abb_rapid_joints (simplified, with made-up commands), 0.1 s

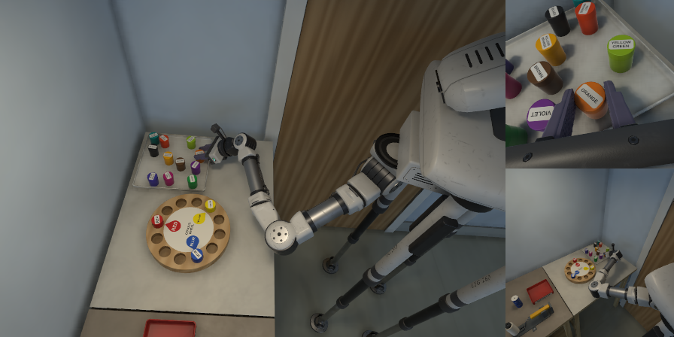R joints -53 68 91 111 -22 -69 117, 870 -34 49, 80 1 -59, 0 -100 -2, 36. Torso joints 629. Base. Camera 483 683 1029, 14 -59 -80, -94 -33 8
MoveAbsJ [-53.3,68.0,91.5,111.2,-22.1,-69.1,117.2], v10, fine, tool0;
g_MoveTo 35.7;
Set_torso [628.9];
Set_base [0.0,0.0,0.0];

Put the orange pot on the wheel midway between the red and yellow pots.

MoveAbsJ [-53.1,68.8,90.6,111.7,-23.2,-69.8,117.4], v40, fine, tool0;
g_MoveTo 25.7;
